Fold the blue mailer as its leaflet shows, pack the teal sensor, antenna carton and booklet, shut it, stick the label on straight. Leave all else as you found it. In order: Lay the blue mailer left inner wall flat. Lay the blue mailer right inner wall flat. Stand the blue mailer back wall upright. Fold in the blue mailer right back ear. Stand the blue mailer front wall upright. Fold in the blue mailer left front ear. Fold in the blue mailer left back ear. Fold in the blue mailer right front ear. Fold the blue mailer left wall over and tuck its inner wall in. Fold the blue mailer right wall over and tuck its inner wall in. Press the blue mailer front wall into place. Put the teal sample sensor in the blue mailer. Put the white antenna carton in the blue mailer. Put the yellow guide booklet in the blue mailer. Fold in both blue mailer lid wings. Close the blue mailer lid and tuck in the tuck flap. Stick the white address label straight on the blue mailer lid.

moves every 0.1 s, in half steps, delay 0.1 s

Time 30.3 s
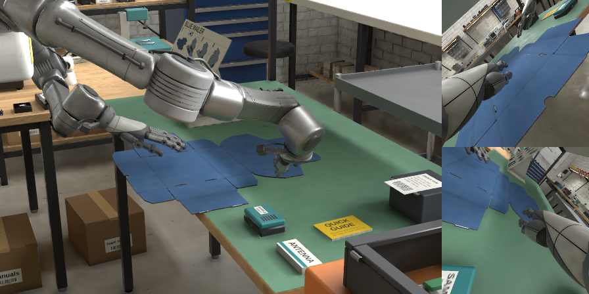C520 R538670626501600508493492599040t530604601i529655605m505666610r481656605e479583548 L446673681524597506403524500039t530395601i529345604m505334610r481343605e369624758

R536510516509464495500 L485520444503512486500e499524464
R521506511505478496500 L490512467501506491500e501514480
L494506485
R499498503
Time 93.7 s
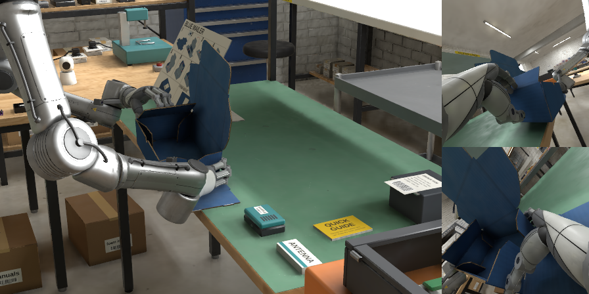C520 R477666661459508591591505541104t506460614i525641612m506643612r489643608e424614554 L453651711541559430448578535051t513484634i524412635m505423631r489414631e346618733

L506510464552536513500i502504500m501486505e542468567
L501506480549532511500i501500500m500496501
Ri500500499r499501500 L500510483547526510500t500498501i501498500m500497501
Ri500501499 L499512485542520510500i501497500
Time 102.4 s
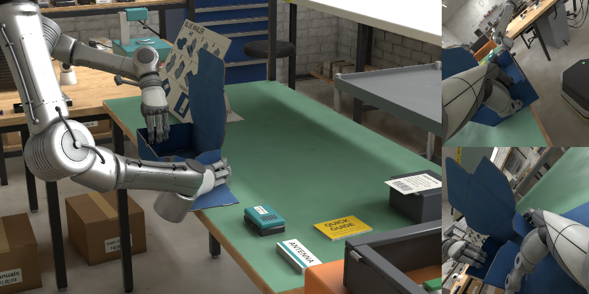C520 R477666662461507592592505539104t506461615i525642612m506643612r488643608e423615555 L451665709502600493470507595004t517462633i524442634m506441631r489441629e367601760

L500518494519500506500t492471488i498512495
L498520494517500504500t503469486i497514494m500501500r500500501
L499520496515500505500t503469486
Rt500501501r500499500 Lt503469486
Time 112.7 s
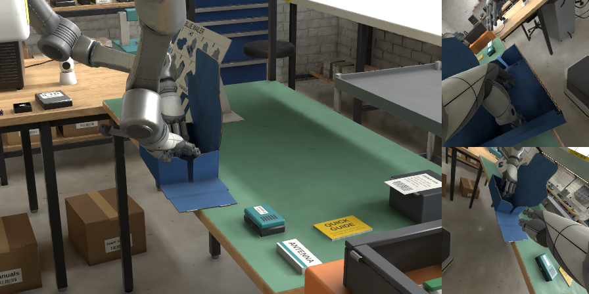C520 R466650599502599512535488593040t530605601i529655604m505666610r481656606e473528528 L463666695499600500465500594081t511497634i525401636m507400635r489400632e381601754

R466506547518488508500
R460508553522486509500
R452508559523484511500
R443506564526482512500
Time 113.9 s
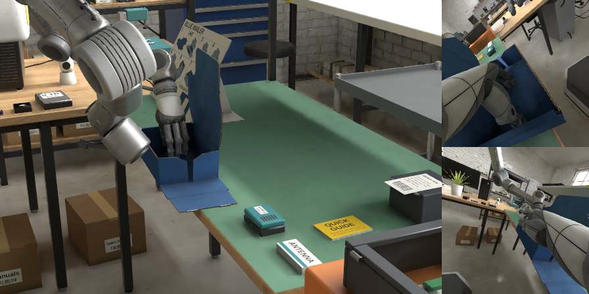C520 R434651632471584546510455589040t530605601i529655604m505666610r481656606e456564521 L463666696500600500465500594081t511497634i525401636m507400635r489400632e381602754

R470504516501504497500e401566475
R482508504496510495500e397556475
R492512490493516492500e390546475
R500516478488520490500e384536475
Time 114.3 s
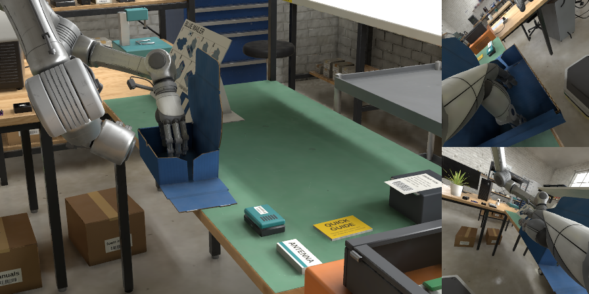C520 R429653634475585546513456589040t530605601i529655604m505666610r481656606e431579514 L463666696499600500465500594081t511497634i525401636m507400635r489400632e381601754

R507518467483524489500e383528478
R514518456481528488500e383518480
R516516447478530487500e387510483
R518514440478530487500e392502485
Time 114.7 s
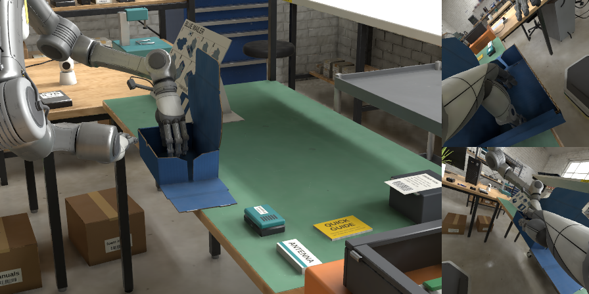C520 R432657627487591539525465590040t530605601i529655604m505666610r481656606e414583510 L462666696499600500465500594081t511497634i525401636m507400635r489400632e381601754

R517514436479530489500e401498488
R514512435479530489500e412494492
R513508438481526488500e421490495
R509504443483522489500e433490497
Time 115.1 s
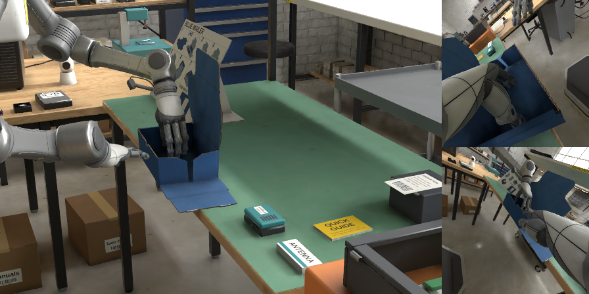C520 R437660612502597524543477587040t530605601i529655604m505666610r481656606e391581507 L463666696499600500465500594081t511497634i525401636m507400635r489400632e381601754

R508502452485518493500e446492499
R504500464489514493500e461494500
R502500478492510495500e475496501
R500500487
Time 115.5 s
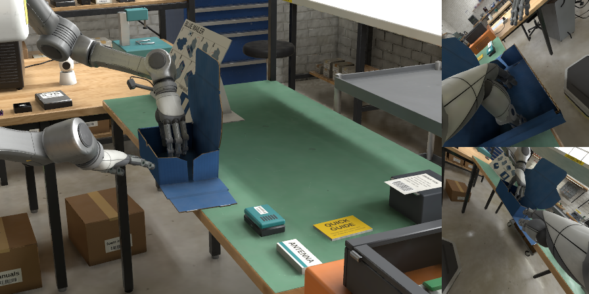C520 R438660603508598516551482584040t530605601i529655604m505666610r481656606e382579506 L463666696499600500465500594081t511497634i525401636m507400635r489400632e381602754

hold
hold
hold
R496536529506510493500 L497516499
R493574556513522489500 L499532496500502500500
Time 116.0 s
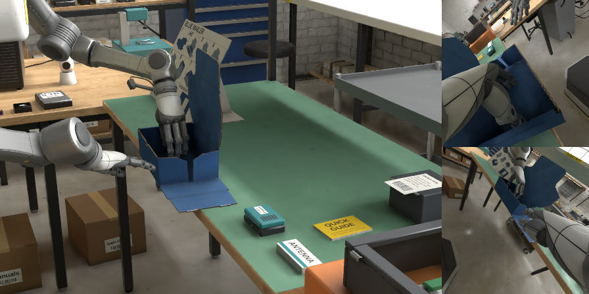C520 R439661603510598515552482584040t530605601i529655604m505666610r481656606e378582509 L463666696500600500465500594081t511497634i525401636m507400635r489400632e381602754

R491594567516528485500 L497532497
R493594562516528485500 L496520501
R498598552514526486500 L497512503
R501596542511522489500 L498510501
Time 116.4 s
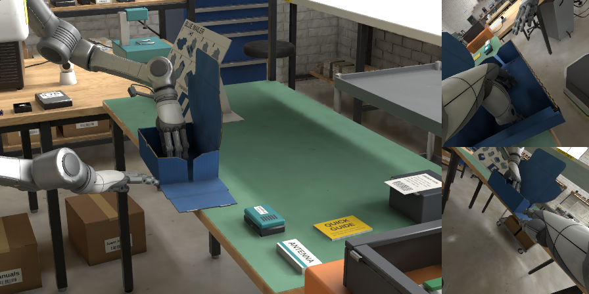C520 R438677615520595522563470572040t530605601i529655604m505666610r481656605e358598532 L463671695500600499466500594081t511497634i525401636m507400635r489400632e381603752

R511576528506512493500 Lt500498500i500502500m500502500
R522550519503506497500 L498510501t500492500i500505500m500503500
R539524513 Lt500487500i499507500m500505500
R548504514 L498510501t500488501m499504501
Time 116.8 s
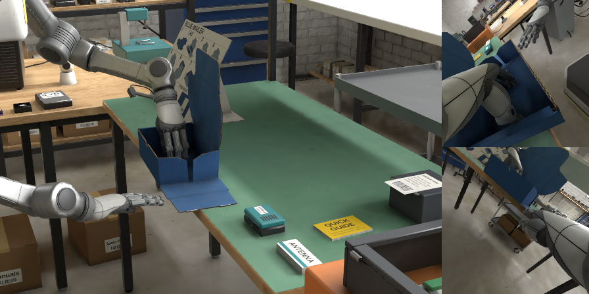C520 R441694622528593526568462563040t530605601i529655604m505666610r481656606e352609556 L463671695500600499466500594080t511497634i525402635m507400634r489400632e382603752

R534482511 Lt500491501i500503501m499503501
R513462506 Lt500495500i500501500m499501501
R500450504m499500499 Lt500498500i500499500
R497446510 Lt500499500i500498500
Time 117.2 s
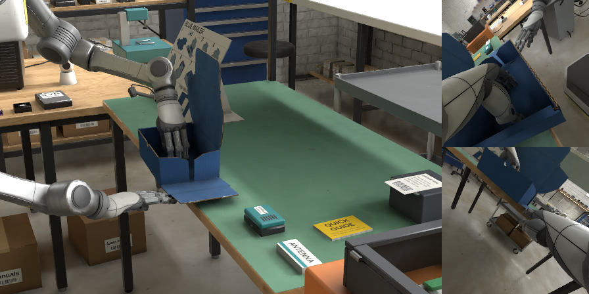C520 R447689624528593525568463563038t530605601i529655604m506664612r481656605e355609553 L463671695500600500466500594075t511494634i524405636m506401635r489400632e382603752

R494448519m499503496 Lt499500500i500498500
R491450527m499504496 Lt500501500i501497500m500500501
R488458537
R486466544m500505495 Lt500502500
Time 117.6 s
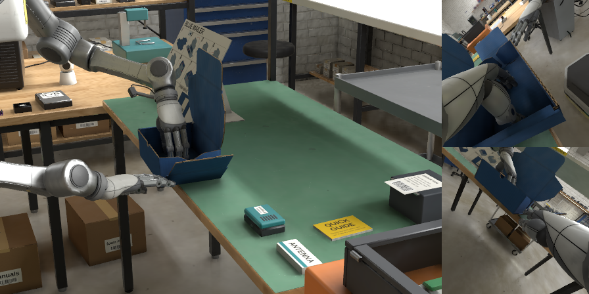C520 R446681627527593525569463563037t530605601i529655604m504662614r481656605e354608551 L463671695500600500466500594075t511494634i524404636m506402635r489400632e382603752

R486476544m502506494 Li500499500
R487486535m503506493
R499502498m504506493
R511518462m505504495 Lm500496501
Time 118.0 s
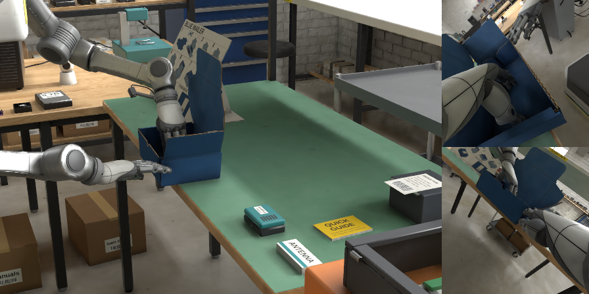C520 R444676634527593525569463562038t530605601i528655605m499663613r481656605e350608556 L463671695500600499466501594078t511497634i525402636m506404635r489400632e382603752

R518540444m506506492
R510552447m506505492
R485536448m505505492
R459508443498496501500m501502497
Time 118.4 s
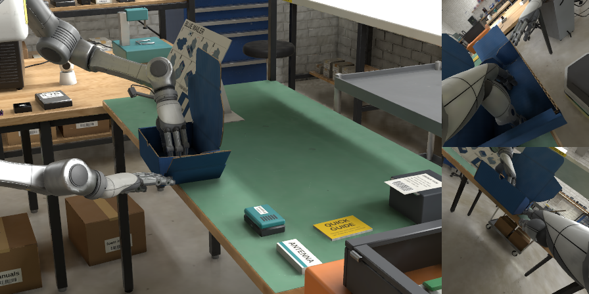C520 R446684625528593526568462562040t530605601i529655605m506667609r481656605e353607551 L463671695500600499466501594078t511497634i525402636m506404635r489400632e382603752

R463480429491488505500m498500499
R484462418485476510500m498500500
R514450407480466514500m498500499
R533444400474458516500m499500499e684396318
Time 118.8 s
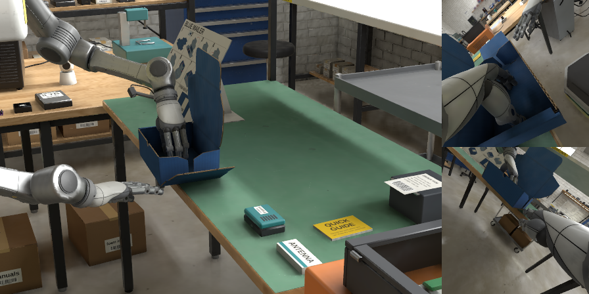C520 R440679610521595521562470573039t530605601i529655605m505665612r481656605e364595524 L463671695500600500466500594078t511497634i525401636m506403635r489400632e382603752

R545440398473454519500e711370344
R550436400471454519500m500501499e728342378
R548442412475462518500m500501498
R541454431481474513500
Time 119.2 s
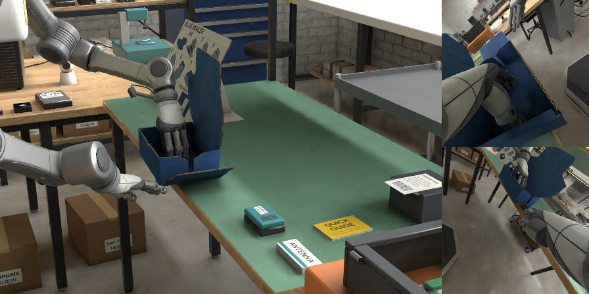C520 R449667589506600506538492592038t530605601i529655605m504662615r481656605e406566500 L463671695500600499466501594078t511498634i525402636m506404635r489400632e381603752

R523472459490486508500m500502498
R509486484495494504500m500501498
hold
Rm500501498
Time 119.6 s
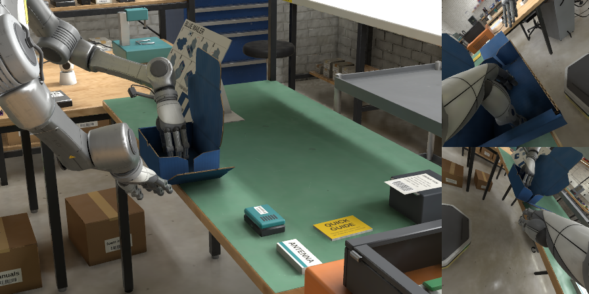C520 R453663581500600500530500595037t530605601i529655605m504661616r481656605e417556498 L463671695500600499466501594078t511498634i525402636m506404635r489400632e381603752

Rm500502497
Rm500505494
hold
hold
R500498500m500506493
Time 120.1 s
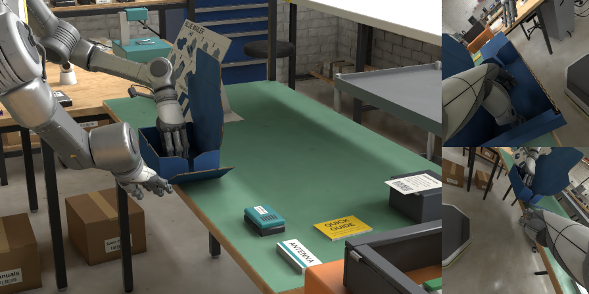C520 R453663581500600500530500596037t530605601i529655605m504660617r481656605e418556498 L463671695500600499466501594078t511498634i525402636m506404635r489400632e381603752

hold
hold
R499500503
Rt500499501i500499501m500499500
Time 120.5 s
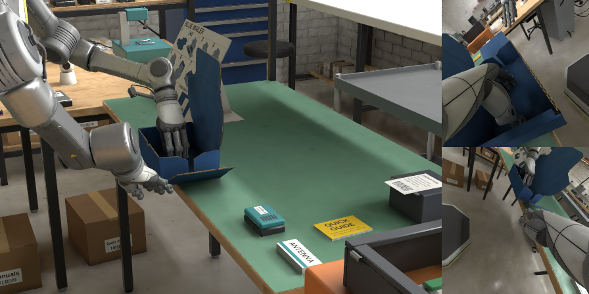C520 R453663581500600500530500596038t530605601i529655605m504663613r481656605e418556498 L463671695500600499466501594078t511498634i525402636m506404635r489400632e381603752

Rt496483516i499492510m501494505r501499501
Rt489449533i498482517m501485511r502491509
Rt483412534i497466526m502466517r505481516
Rt483403517i497466521m501462514r506470521
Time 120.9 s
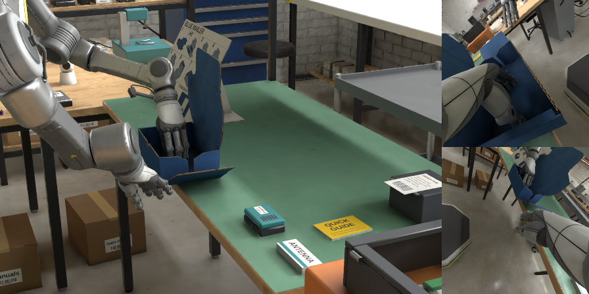C520 R454663581500600500530500596064t520561632i527637622m506645628r483648614e418556498 L463671695500600499466501594078t511498634i525402636m506404635r489400632e381603752

Ri498476513m501472508r506468517
Rt494463495i499489505m500486502
Rm500493500r501488504
Rr500495501
